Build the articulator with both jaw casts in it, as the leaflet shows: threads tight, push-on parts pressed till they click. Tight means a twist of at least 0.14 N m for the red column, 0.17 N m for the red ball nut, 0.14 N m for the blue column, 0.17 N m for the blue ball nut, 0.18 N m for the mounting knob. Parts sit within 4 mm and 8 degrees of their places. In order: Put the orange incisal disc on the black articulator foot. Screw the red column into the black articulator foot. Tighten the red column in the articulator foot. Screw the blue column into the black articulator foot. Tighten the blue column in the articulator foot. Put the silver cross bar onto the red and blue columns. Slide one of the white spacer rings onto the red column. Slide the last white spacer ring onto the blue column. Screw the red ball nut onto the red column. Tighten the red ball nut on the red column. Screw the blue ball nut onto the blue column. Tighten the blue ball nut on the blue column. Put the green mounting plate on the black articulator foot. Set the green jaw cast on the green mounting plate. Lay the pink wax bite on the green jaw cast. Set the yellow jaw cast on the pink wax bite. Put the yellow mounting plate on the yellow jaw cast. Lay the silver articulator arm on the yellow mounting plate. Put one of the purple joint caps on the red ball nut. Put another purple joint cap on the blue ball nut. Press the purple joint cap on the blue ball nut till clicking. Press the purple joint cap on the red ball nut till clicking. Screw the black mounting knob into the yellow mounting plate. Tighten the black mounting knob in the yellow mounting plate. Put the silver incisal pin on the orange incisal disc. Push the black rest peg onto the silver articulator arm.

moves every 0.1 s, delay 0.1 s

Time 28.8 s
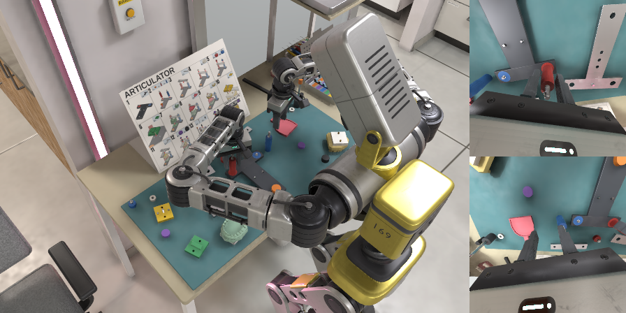C549 R533749503500600500448500414040e601695525 L494764470500600500420500440031e467700404

L500500500500442500500e500500500
L500500500500441500500
L500500500500441500500
L500501500499442500500
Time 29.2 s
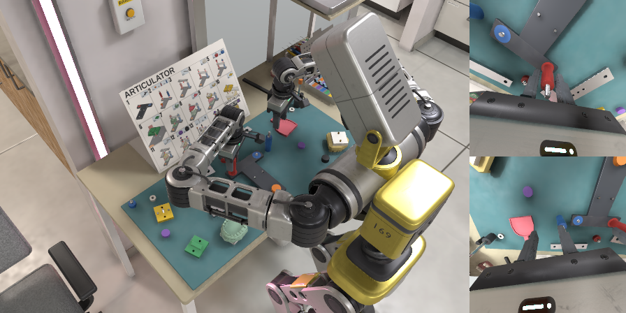C549 R533749503500600500448500414040e601694525 L494764470500600500496500400031e467701403

L500500500500442500500e500501500
L500500500500441500500
L500500500500441500500
L500500500500442500500e500501500
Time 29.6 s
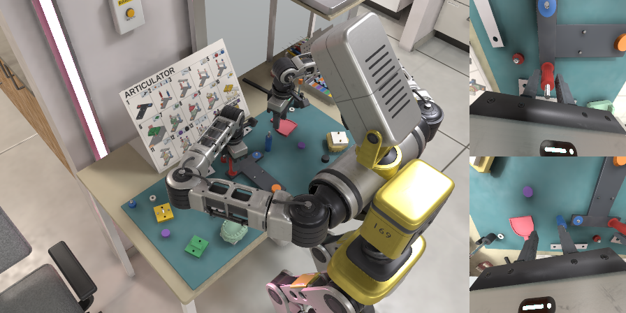C549 R533749503500600500448500414040e601694525 L494764470500600500567500426031e467702403

L500500500500442500500
L500500500500442500500
L500500500500441500500
L500500500500441500500e500502500
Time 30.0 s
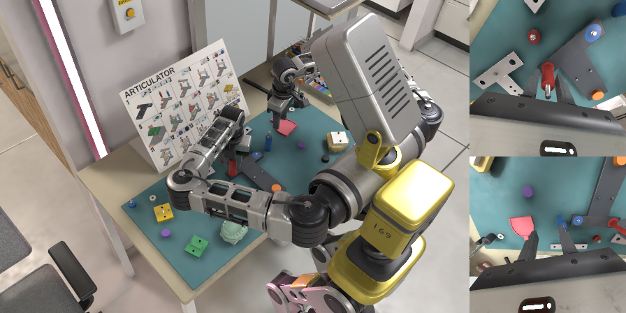C549 R533749503500600500448500414040e601694525 L494764470500600500600500504031e467703403

L500500500500442500500
L500500500500442500500
L500500500500442500500e500502499
L500500500500442500500
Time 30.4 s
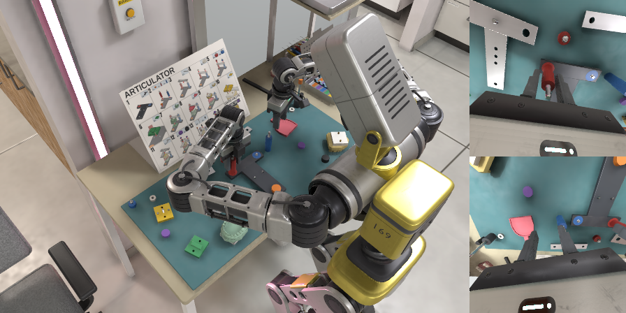C549 R533748503500600500448500414040e601694525 L494764470500600500561500579031e468704403

L500500500500441500500
L500501500500441500500
L500500500500442500500e500503499
L500500500500442500500
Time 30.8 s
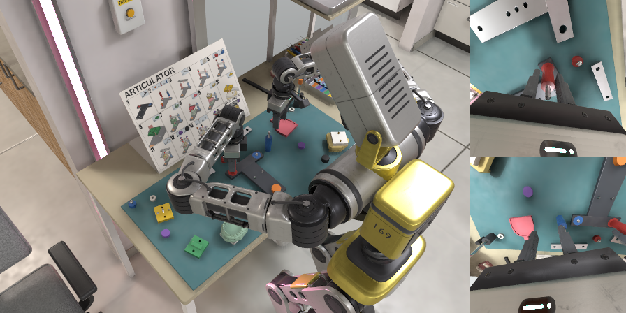C549 R533749503500600500448500414040e601694525 L494764470500600500477500597031e468706403

L500499500500445500484
L500500500500466500500
L500500500500488500500
hold
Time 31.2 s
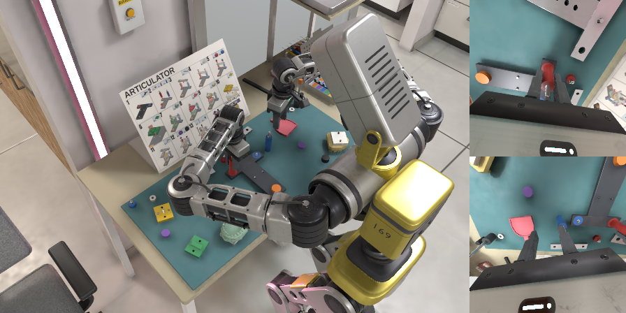C549 R533749503500600500448500414040e601694525 L494764470500600500432500573021e468708403

L500500500500504500492
L500500500500525500500e499494500
L500500500500547500500
L500500500500556500500
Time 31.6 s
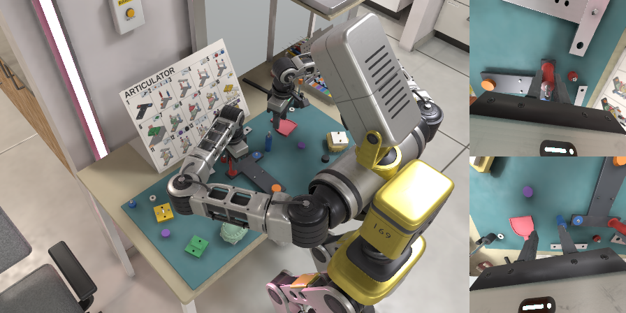C549 R533749503500600500448500414040e601694525 L494764470500600500472500596021e468706403

L500500500500558500500
L500500500500559500500e499494500
L500500500500559500500
L500500499500558500500
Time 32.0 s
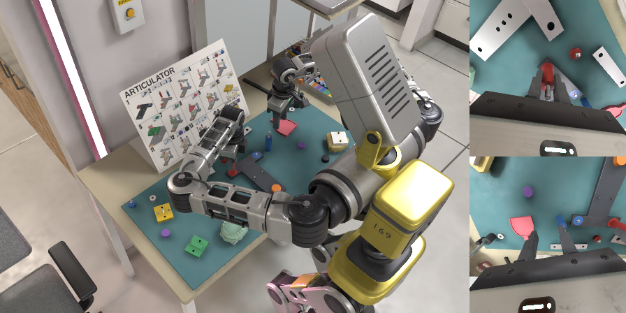C549 R533749503500600500448500414040e601694525 L494764470500600500556500583021e468704403

L500500499500558500500
L500500499500559500500e499496499
L500500499500559500500
L500500499500558500500
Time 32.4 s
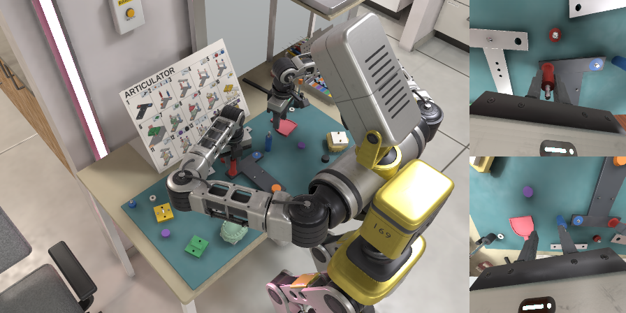C549 R533749503500600500448500414040e601694525 L494764470500600500598500520021e467703403

L500500499500558500500e499495499
L500500499500559500500
L500500499500559500500
L500500499500558500500
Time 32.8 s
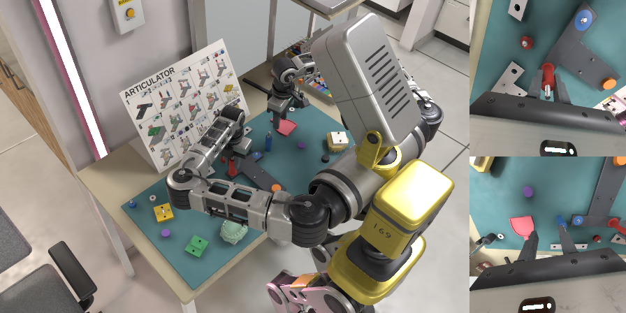C549 R533749503500600500448500414040e601694525 L494764470500600500578500437021e467702403

L500500499500558500500e500496501
L499500499499559500500
L499500499500559500500
L499500499500558500500e500496501
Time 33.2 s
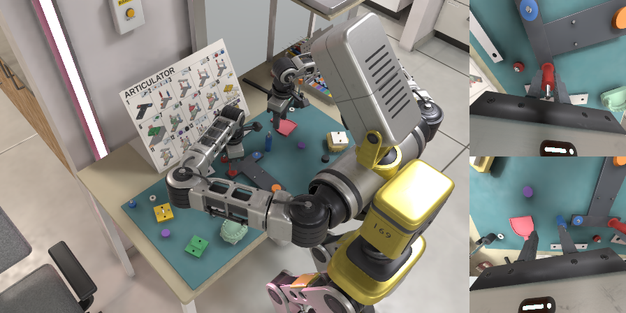C549 R533749503500600500448500414040e601694525 L494764470500600500501500400021e467701403

L499500500500558500500
L499500500500559500500
L499500500500559500500
L499501500500558500500e500496501
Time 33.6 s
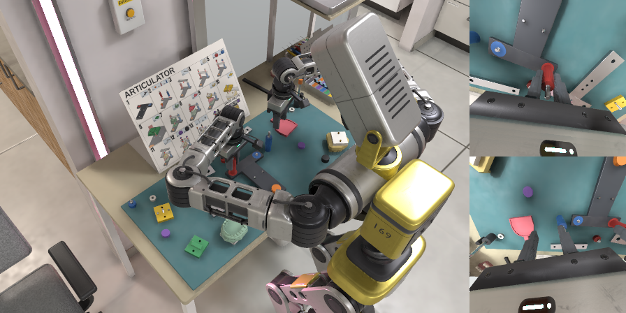C549 R533749503500600500448500414040e601694525 L494764470500600500423500436021e467700404

L499501500500558500500
L500501500500558500500
L500501500500555500500
L500500500500535500500
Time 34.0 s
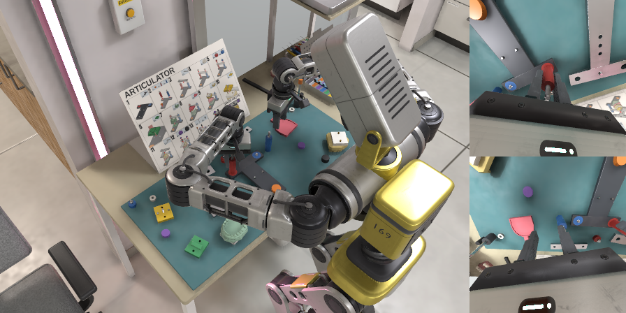C549 R533749503500600500448500414040e601694525 L494764470500600500401500515021e467699404

hold
hold
hold
L500500500500500500510
hold
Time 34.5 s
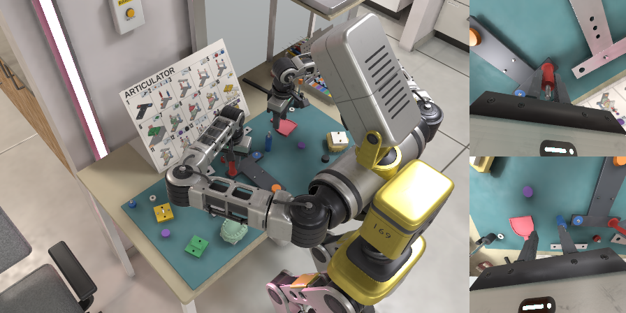C549 R533749503500600500448500414040e601694525 L494764470500600500403500526021e467699404

hold
hold
L500500500500487500500e500498500
L500500500500463500500
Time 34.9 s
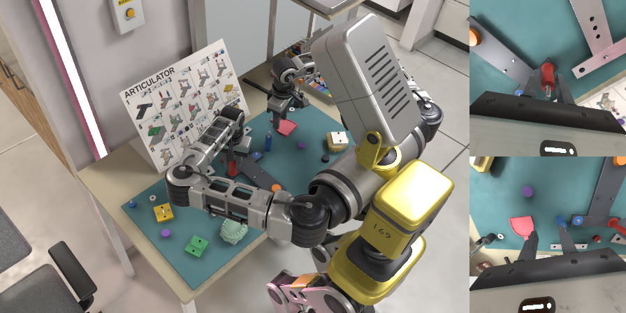C549 R533749503500600500448500414040e601694525 L494764470500600500403500524031e467699404

L500500500500447500500
L500501500500442500500e500502500
L500500500500442500500
L500500500500442500500
